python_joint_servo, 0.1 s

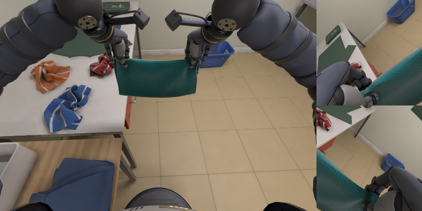R joints 84 36 -60 117 60 -103 65, 512 -108 1126, 1 0 -100, 100 8 1, 2, tips 15 41 123, 23 58 126, 4 58 125, -13 52 122, -28 53 109. L joints 85 37 -62 117 62 -102 65, 513 112 1127, 0 1 -100, -100 7 0, 3, tips 20 -42 123, 21 -61 126, 4 -58 125, -13 -53 122, -27 -55 109. Torso joints 706. Base. Head 0 53. Camera 126 0 1410, 60 0 -80, 0 -100 0
right.servo_j([1.461, 0.628, -1.053, 2.049, 1.053, -1.792, 1.133])
right.gripper.move(0.002)
right.move_thumb(0.015, 0.041, 0.123)
right.move_index(0.023, 0.058, 0.126)
right.move_middle(0.004, 0.058, 0.125)
right.move_ring(-0.013, 0.052, 0.122)
right.move_little(-0.028, 0.053, 0.109)
left.servo_j([1.492, 0.643, -1.083, 2.039, 1.080, -1.777, 1.133])
left.gripper.move(0.003)
left.move_thumb(0.020, -0.042, 0.123)
left.move_index(0.021, -0.061, 0.126)
left.move_middle(0.004, -0.058, 0.125)
left.move_ring(-0.013, -0.053, 0.122)
left.move_little(-0.027, -0.055, 0.109)
torso.move(0.706)
base.move(0.000, 0.000, 0.000)
head.move(-0.001, 0.920)

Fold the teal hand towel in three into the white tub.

right.servo_j([1.462, 0.628, -1.052, 2.053, 1.053, -1.795, 1.136])
right.gripper.move(0.000)
right.move_thumb(0.019, 0.066, 0.110)
right.move_index(0.020, 0.040, 0.119)
right.move_middle(0.005, 0.048, 0.121)
left.servo_j([1.493, 0.644, -1.082, 2.042, 1.081, -1.779, 1.135])
left.gripper.move(0.000)
left.move_thumb(0.019, -0.066, 0.111)
left.move_index(0.020, -0.042, 0.118)
left.move_middle(0.005, -0.052, 0.122)
left.move_ring(-0.013, -0.054, 0.121)
base.move(0.026, 0.000, 0.000)
head.move(-0.001, 0.922)
